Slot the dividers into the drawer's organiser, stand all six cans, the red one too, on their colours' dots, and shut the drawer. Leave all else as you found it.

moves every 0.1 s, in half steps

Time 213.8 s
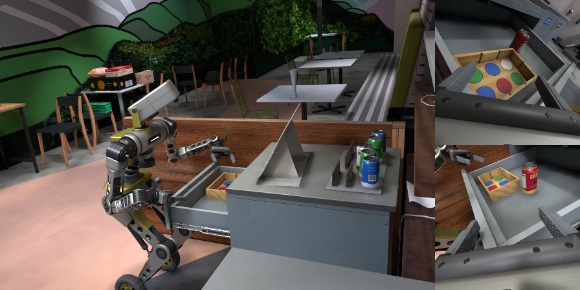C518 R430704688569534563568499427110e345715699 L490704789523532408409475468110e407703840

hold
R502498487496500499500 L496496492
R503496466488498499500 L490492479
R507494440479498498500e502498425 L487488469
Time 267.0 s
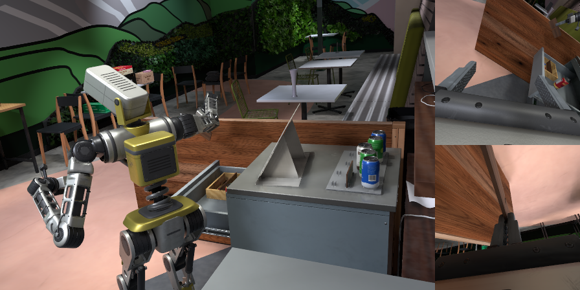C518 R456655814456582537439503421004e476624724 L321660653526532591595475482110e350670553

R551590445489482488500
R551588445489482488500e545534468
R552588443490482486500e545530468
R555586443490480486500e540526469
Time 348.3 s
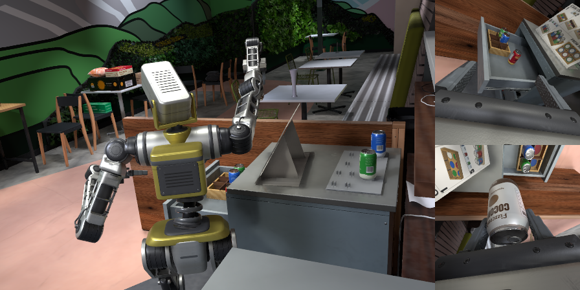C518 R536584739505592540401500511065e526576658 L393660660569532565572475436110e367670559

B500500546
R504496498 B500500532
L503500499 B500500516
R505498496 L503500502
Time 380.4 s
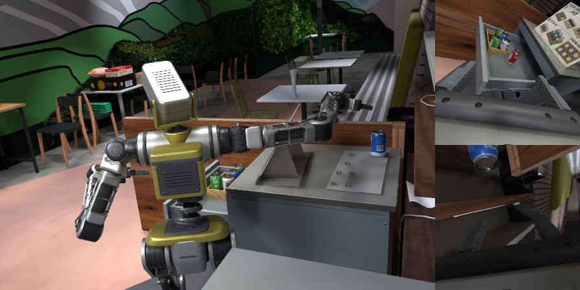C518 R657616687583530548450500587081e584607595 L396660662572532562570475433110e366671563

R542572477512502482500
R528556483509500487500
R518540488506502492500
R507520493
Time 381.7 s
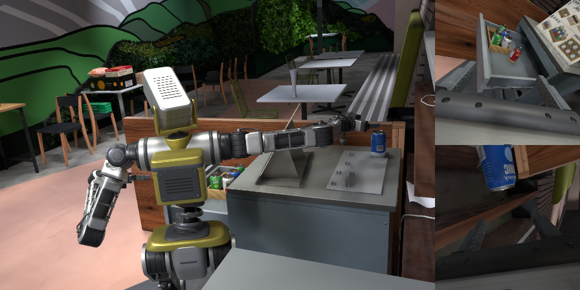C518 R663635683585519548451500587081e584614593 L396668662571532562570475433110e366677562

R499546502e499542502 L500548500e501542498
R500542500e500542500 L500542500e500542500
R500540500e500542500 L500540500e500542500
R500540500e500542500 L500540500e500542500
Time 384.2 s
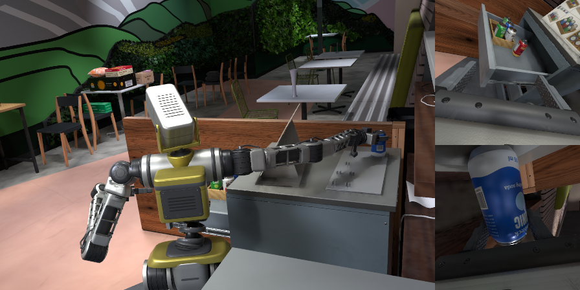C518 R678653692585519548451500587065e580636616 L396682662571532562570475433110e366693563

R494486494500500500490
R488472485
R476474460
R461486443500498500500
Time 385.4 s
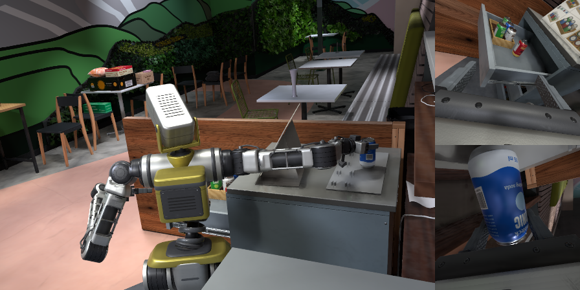C518 R652649656583520552447500585065e578622563 L396682662571532562570475433110e366693563

R480514472500498500500
R492520487
R498516496
R498506499
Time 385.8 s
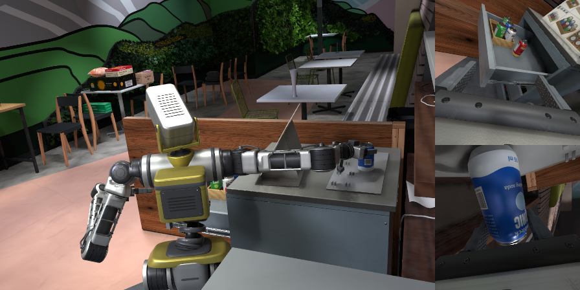C518 R649653652583520553446500584065e576623559 L396682662571533562570475433110e366693563

hold
hold
R500500500500500500522
hold
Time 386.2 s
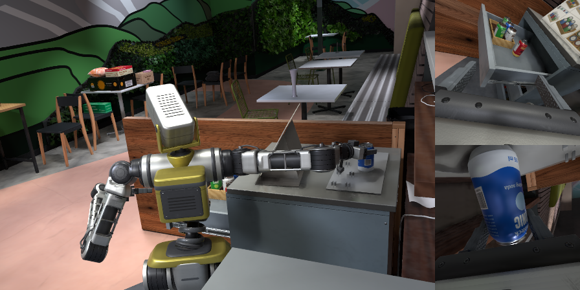C518 R649653652583519553446500584077e576623559 L396682662571532562570475433110e366693563

R501500498
R501502498
hold
hold
hold
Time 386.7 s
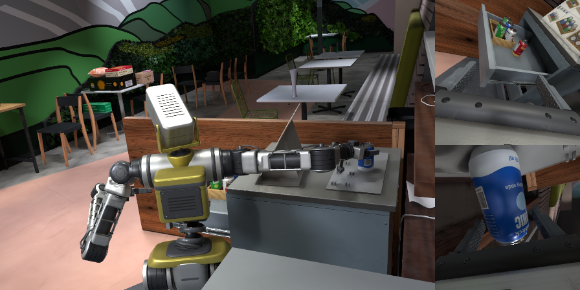C518 R649653652583519553446500584087e576623559 L396682662571532562570475433110e366693563

R500494500e500496500 L500494500e500494500
R500480500e500484500 L500482500e500480500
R500466500e500468500 L500466500e500466500
R500454500e500456500 L500452500e499458502
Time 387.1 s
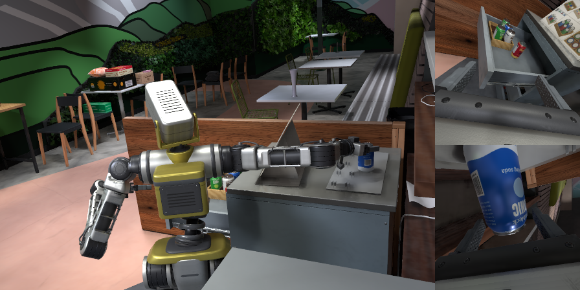C518 R649648652583519553446500584087e576619559 L396677662571532562570475433110e366689563

R500448500e498452499 L500446500e495456504
R500450500e498454499 L500450500e496456502
R500456500e500456500 L500458500e500458500
R500458500e500458500 L500460500e501458498
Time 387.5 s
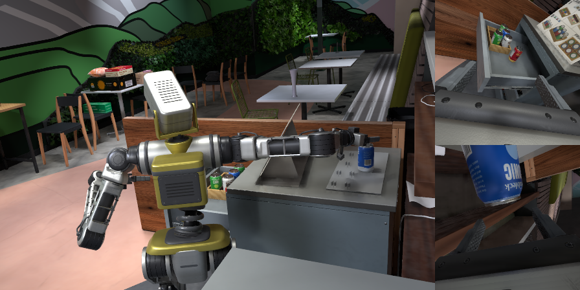C518 R649637652583519553446500584087e576609559 L396666662571533562570475433110e365679563

R500460500e500460500 L500460500e501458498
R500464500e502462501 L500464500e504458498
R500478500e502468501 L500476500e508464496
Le505482496
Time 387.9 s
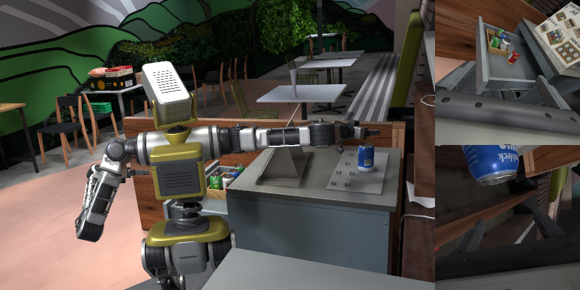C518 R649631652583519553446500584087e576601559 L396660662571532562570475433110e366671563

hold
hold
R500496500
hold
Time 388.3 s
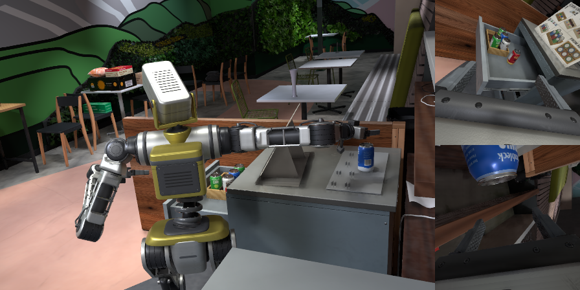C518 R649631652583519553446500584087e576601559 L396660662571532562570475433110e366670562

R503502507500502500500
R509508523500510500500
R521516545500518500500
R531524569499526502500
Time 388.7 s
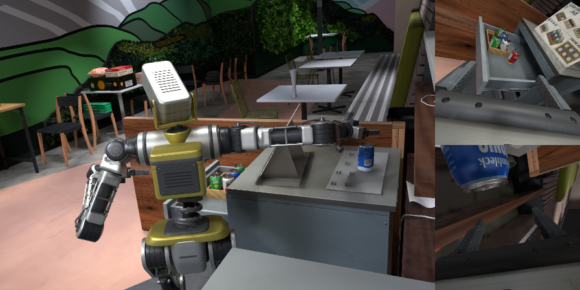C518 R653633658587519545454500589087e579603566 L396660662571532562570475433110e366670562

R537528582499532502500
R533530587499536502500
R530526580500538500500
R523522566500540500500
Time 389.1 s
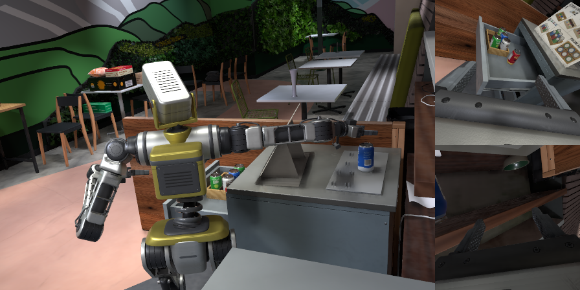C518 R660639676596520521479500598087e584609595 L396660662571532562570475433110e366670562

R513518549499538504503
R502516537500530514500
R491510518501522524494
R474504492501516532500
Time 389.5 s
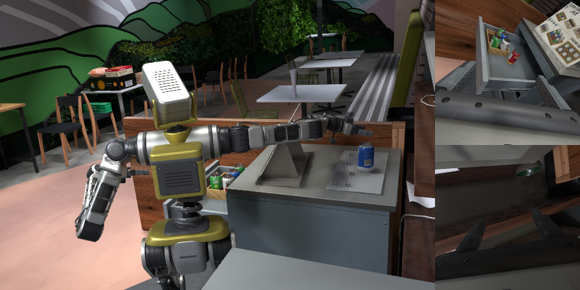C518 R659642682594533501499499600084e580613615 L396660662571533562570475433110e366670562

R462496467500512536497
R455490446502510537500
R454488436502512537500
R460488435502514537500
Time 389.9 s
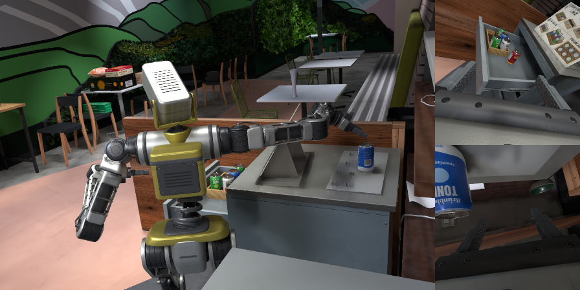C518 R650640671582557494508499600083e582610606 L396660662572532562570475433110e366670562

R466490443504516534500
R475494455506522531500
R483496464508526527503
R486498471508528527500
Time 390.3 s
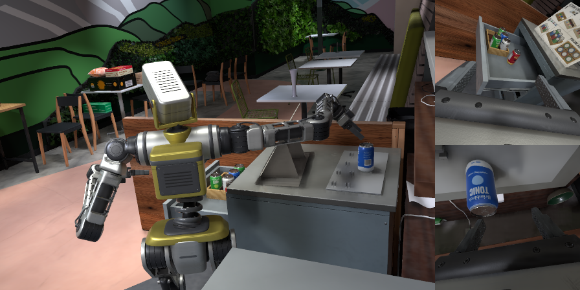C518 R645639661566574486524497597086e583608602 L396660662571532562570475433110e366670562

R486498471508528527495
R487498472508528527500
R487496472509528526500
R488496475509526526500
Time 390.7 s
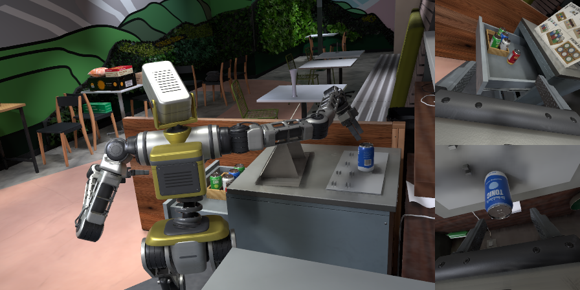C518 R642639656546586480544498590081e583607605 L396660662571532562570475433110e366670562

R488498478507524522500
R492498483504518515500
R496500488503510509500
R499500494501504506500
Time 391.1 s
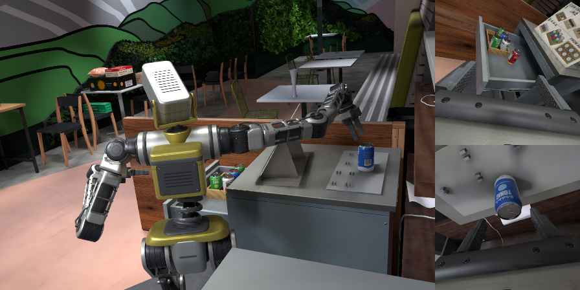C518 R640638652534591478554500584081e582607606 L396660662571532562570475433110e366670562

hold
hold
hold
R506512499
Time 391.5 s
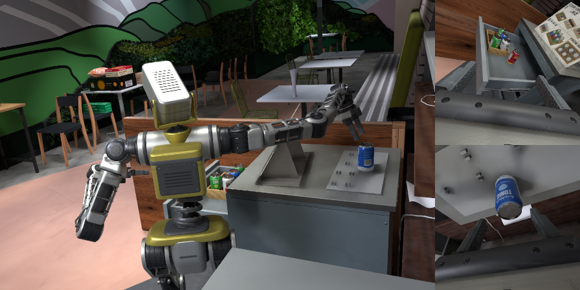C518 R640638652534591478554500584081e582607607 L396660662571532562570475433110e366670562

R512528496
R520544492501500498500
R524554489
R522556488
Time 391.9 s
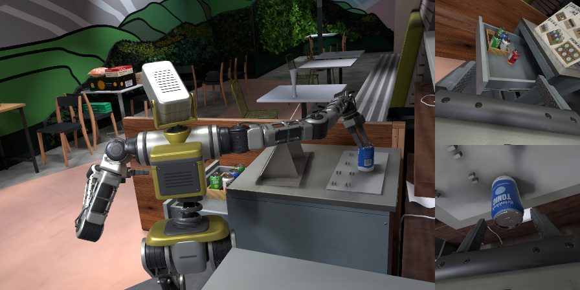C518 R645648651535591478554500584081e582608606 L396660662571532562570475433110e366670562

R519552489
R516540491
R512528493
R505514496500500500500
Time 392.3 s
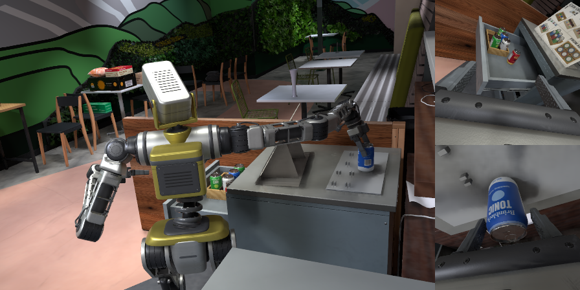C518 R647656649535591478554500584081e582609605 L396660662571532562570475433110e366670562

R501504498
R500500500
R500500500500500500460
R500500500500500500460
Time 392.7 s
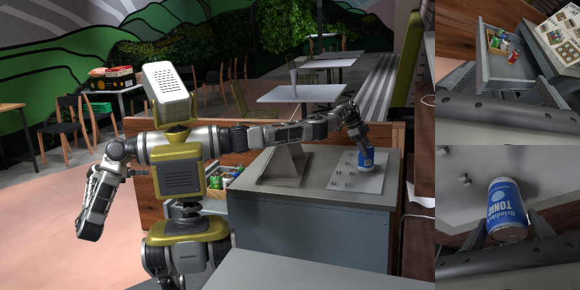C518 R648656649535591478554500584065e582609605 L396660662571532562570475433110e366670562

R500500500500500500460
R500500500500500500490
R500496500500500500490
R499480502500500500490
R501458503500498500500
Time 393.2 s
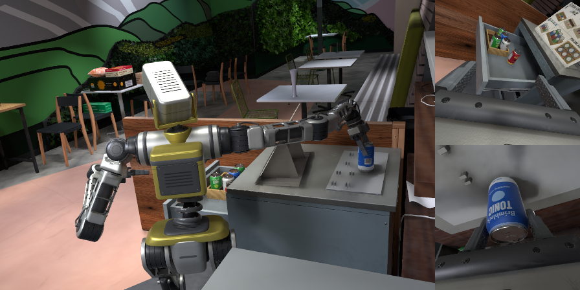C518 R648654649534591478554500584065e582609605 L396660662571533562570475433110e366670562

R504434515500490500500
R509418526500482500500
R513412538500472500500e486470546 Le499500502
R516414544499466497500
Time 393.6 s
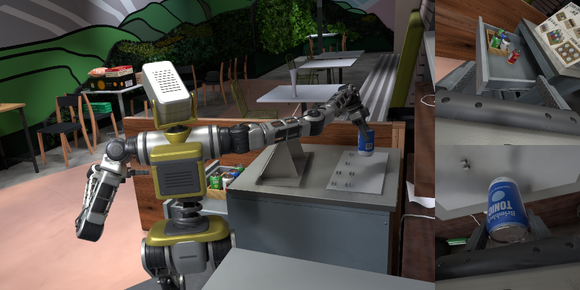C518 R650637655537592484540500592065e581605612 L396660662571533562570475433110e366670563

R507414555499462497500
R491418564500462500500
R478426562500462500500
R469438557499464497500
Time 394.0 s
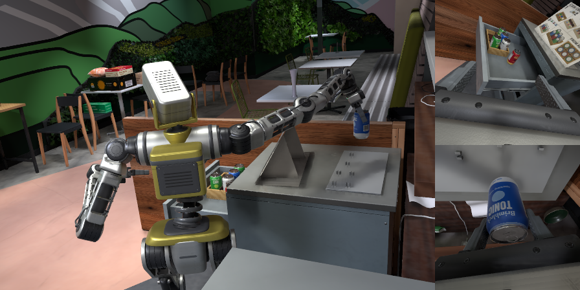C518 R648621667540591495513500599065e574595625 L396660662571532562570475433110e366670563

R466448552499464497500
R460452553500462500500
R453452555500462500500
R450452558500462500500
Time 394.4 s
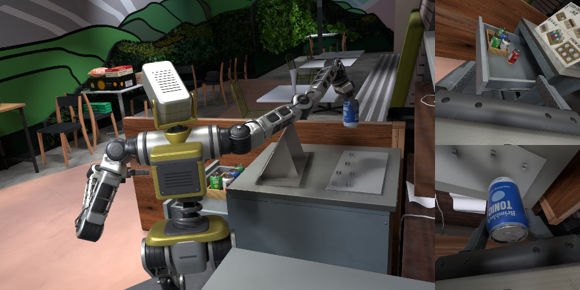C518 R639611679541591506485500599065e573592627 L396660662571532562570475433110e366670563

R445452557500462500500
R440452558500464500500
R438452557502464501500
R438454553500462500500
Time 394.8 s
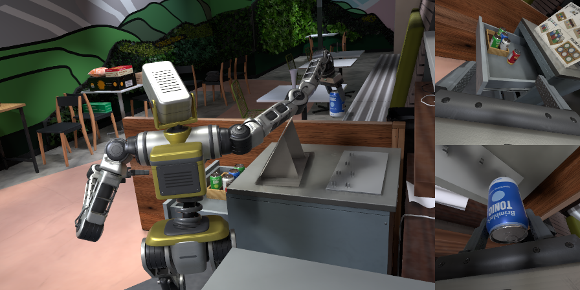C518 R627602691537591517459500591065e568588631 L396660662571533562570475433110e366670563

R441456549500462500500
R439456548500462500500
R432454548500464500500
R427452548501464498500
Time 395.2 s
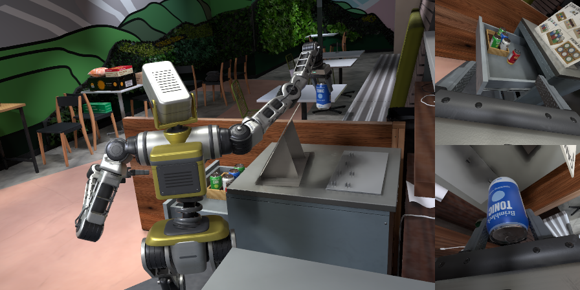C518 R613592702531591526435500576065e562582636 L396660662571533562570475433110e366670563

R424452545501464498500
R426458539500466500500
R442468529500474500500
R463478516500484500500
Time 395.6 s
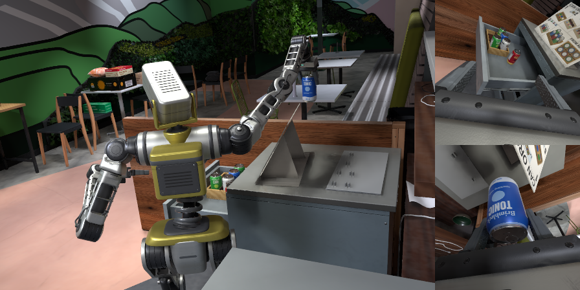C518 R599585709525591532420501560065e555576641 L396660662571532562570475433110e366670562

R482488505502492501500
hold
R500498500500500500500
hold
